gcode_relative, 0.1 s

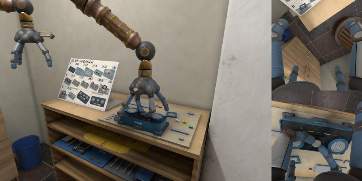R 583 -350 58, 0 0 -100, 73 68 0, 21, tips 0 -20 163, 133 0 168, 0 21 163, -127 0 171. L 610 297 261, 0 0 -100, 0 -100 0, 195, tips 0 110 179, 110 0 179, 0 -110 179, -110 0 179. Camera -52 -509 373, 91 29 -29, 30 -95 1

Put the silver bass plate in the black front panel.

T1 G91 G1 X0.2 Y0.1 Z1.2 A0.0 B0.0 C0.0 S25.3
T1 M100 (thumb) 0.0 -1.1 0.1
T1 M100 (middle) 0.0 1.0 0.1
